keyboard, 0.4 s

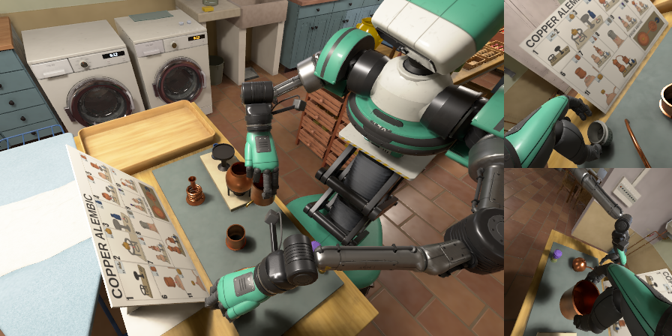R 60 510 429, 0 100 0, 17 1 -99, 60, tips 15 9 125, 24 84 126, 6 84 125, -10 41 57, -22 41 51. L -6 607 177, 0 100 1, 98 0 20, 54, tips 15 -12 125, 24 -81 125, 6 -81 125, -10 -40 66, -21 -39 59. Camera 694, 4 73 68, 100 -5 0

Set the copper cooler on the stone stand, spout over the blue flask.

R> a31 r38 w49 e30 x15 thumb 0 0 -1 index 0 -1 0 middle 0 -1 0 ring 1 1 -1
